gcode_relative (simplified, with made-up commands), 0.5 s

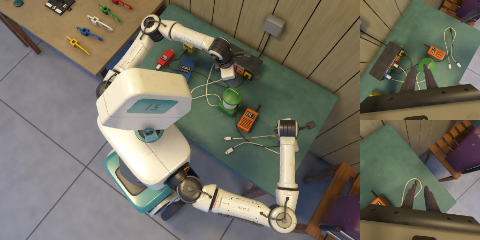R 514 -352 918, 29 -18 -94, -55 -84 -1, 28. L 499 -6 1018, 27 -20 -94, -59 -81 0, 25. Base. Camera -18 -307 2095, 20 27 -94, 77 -64 -3

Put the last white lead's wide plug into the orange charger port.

T1 G91 G1 X0.3 Y0.8 Z-0.1
M100 (base) 0.0 0.0 -13.2
